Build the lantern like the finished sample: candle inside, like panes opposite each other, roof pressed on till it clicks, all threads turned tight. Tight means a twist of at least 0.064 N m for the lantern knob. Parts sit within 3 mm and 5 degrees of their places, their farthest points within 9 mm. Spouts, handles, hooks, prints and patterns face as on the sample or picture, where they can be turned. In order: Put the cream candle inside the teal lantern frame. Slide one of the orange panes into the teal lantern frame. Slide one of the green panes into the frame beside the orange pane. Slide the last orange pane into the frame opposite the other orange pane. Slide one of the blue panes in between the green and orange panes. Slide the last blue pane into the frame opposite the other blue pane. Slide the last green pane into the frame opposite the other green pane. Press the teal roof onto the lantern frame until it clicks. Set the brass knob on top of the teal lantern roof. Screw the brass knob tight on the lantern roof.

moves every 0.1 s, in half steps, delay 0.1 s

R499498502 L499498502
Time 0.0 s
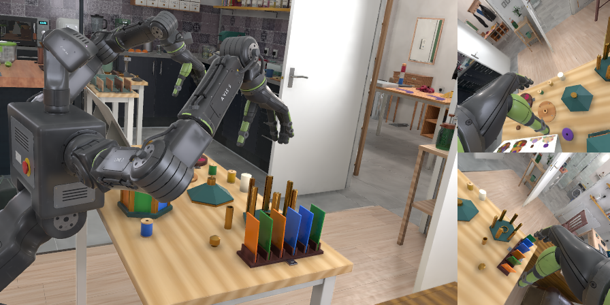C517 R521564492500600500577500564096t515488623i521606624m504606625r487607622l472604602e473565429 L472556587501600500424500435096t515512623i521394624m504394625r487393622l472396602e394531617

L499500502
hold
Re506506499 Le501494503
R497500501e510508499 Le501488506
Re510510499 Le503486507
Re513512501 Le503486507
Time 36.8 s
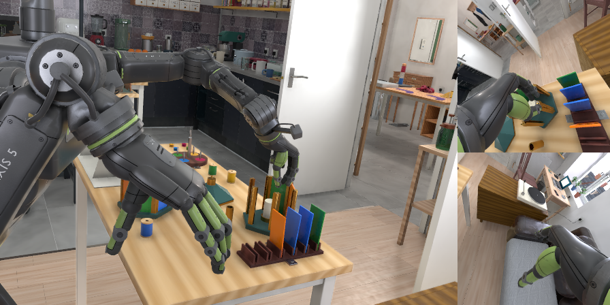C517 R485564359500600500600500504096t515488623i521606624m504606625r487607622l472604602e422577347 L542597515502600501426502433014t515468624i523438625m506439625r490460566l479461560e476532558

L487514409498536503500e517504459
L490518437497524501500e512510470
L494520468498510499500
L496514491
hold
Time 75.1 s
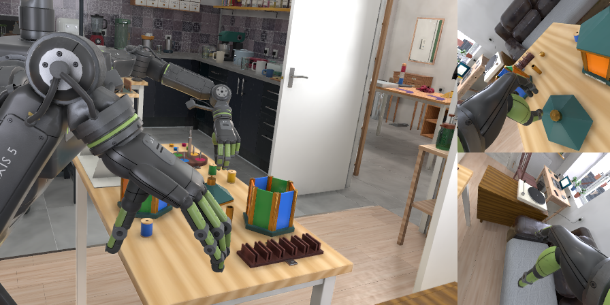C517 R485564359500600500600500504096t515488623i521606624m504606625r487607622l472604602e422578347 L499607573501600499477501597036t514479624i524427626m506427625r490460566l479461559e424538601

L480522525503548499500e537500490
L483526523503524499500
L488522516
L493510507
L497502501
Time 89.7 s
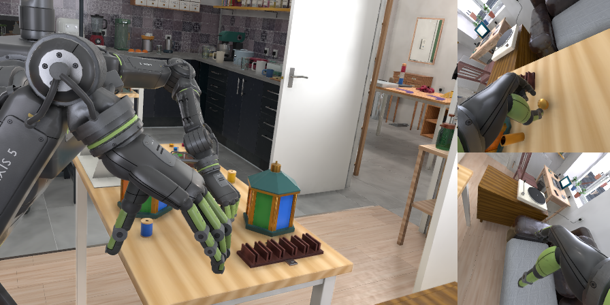C517 R485564359500600500600500504096t515488623i521606624m504606625r487607622l472604602e422578347 L501626499500600500424500565020t515478624i515428625m506457574r490460566l479461560e460543581

L499532502
L497526501t500495500i500505500
L497518501
Lt500495500
Lt500496500i500505500
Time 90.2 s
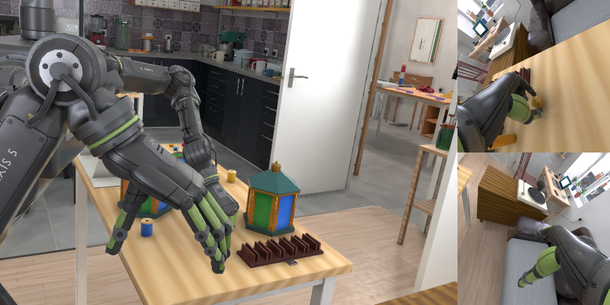C517 R485564359500600500600500504096t515488623i521606624m504606625r487607622l472604602e422578347 L501633499500600500424500565016t515475624i515431625m506457574r490460566l479461560e460549579

L499498502t500501500i500505500
Lt500499499i500502499
Lt500493498i500506498m500500499r500500498l500500498
Lt501485497i501510497m500500497r500500497l501500497
Lt501484496i502512496
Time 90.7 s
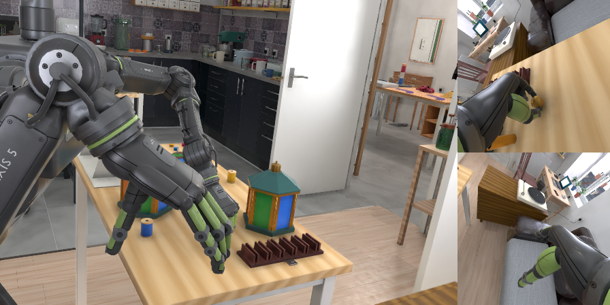C517 R485564359500600500600500504096t515488623i521606624m504606625r487607622l472604602e422578347 L501633499500600500424500565013t515473624i515434625m506457574r490460565l479461559e460549579

L497484501i502513496m500500497r500500497l501499497e503486499
L497464501i502514496m500500497r500500497e502470504
L501434503m500500497l500500498e499448509
L503410507m500500497r500500497l500500498
L514398518
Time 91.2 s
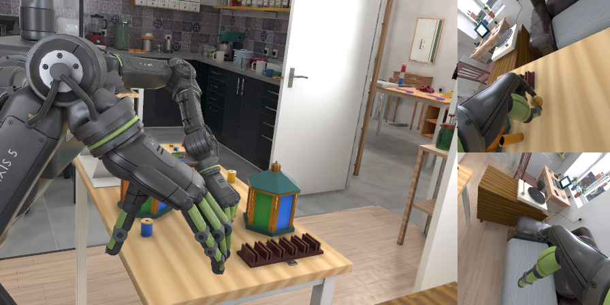C517 R485564359500600500600500504096t515488623i521606624m504606625r487607622l472604602e422578347 L502623499500600500424500565011t516471624i515434625m506457569r490460561l479460555e460543580

L528400534499502502500m500500497r500500497l500499498
L546406550499504502500
L561414564500506500500m500500497r500499498l500499498
L567418570500506500500
L568420571500506500500
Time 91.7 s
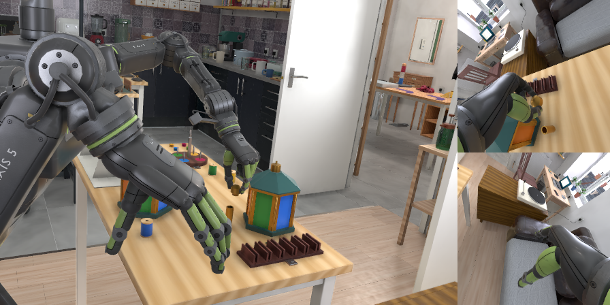C517 R485564359500600500600500504096t515488623i521606624m504606625r487607622l472604602e422578347 L514599512500600500426500567011t516471624i515434625m507457565r490459558l479459552e454524585

L567422573500506500500m500499498r499499499l500499499
L567424573498506499500
L567436573498506499500
L567452573500506500500m500499500r500499499
L552476556500506500500e518504486
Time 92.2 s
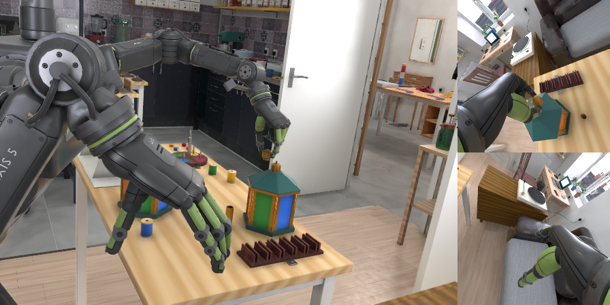C517 R485564359500600500600500504096t515488623i521606624m504606625r487607622l472604602e422578347 L533580531500600499429500570012t516471624i515434625m507456563r490458557l478458551e451522587

L533494537
L516500520
L505500508
hold
hold
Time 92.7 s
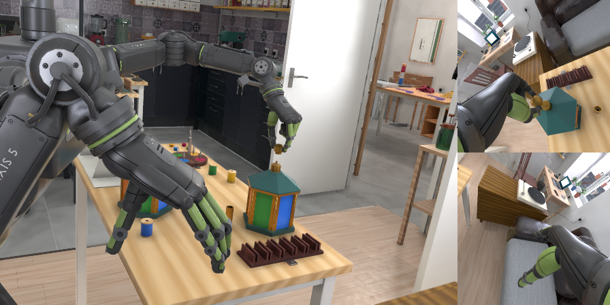C517 R485564359500600500600500504096t515488623i521606624m504606625r487607622l472604602e422578347 L540579538500600499430500572012t516471624i515434625m507455563r490458556l478458551e454523584

hold
L497500501
L496504502t500487497r500499500
L496508502
L496510502
L496510502
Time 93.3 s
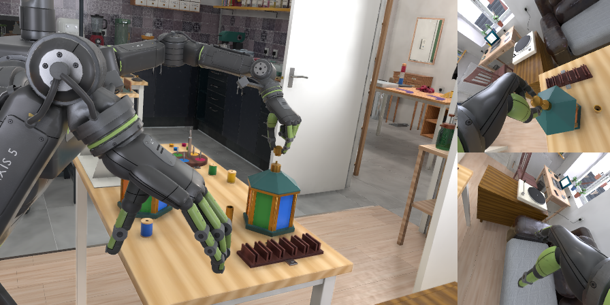C517 R485564359500600500600500504096t515488623i521606624m504606625r487607622l472604602e422578347 L539580538500600499430500572012t515472624i515434625m507455563r490457556l478458551e454524585

L497510501
L497508501
L497508501
L497508501
L497506501
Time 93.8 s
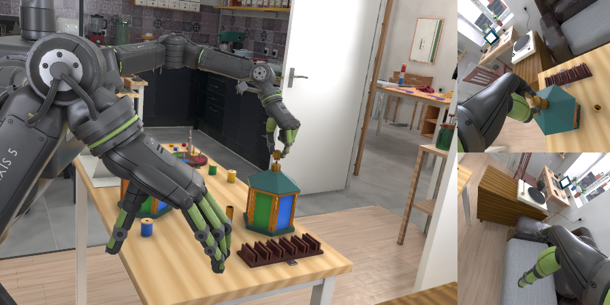C517 R485564359500600500600500504096t515488623i521606624m504606625r487607622l472604602e422578347 L539583538500600499430500572012t515472624i515434625m507455563r490457556l478458551e454525585

L499506502
L499508502
L497508501
L497504501
hold
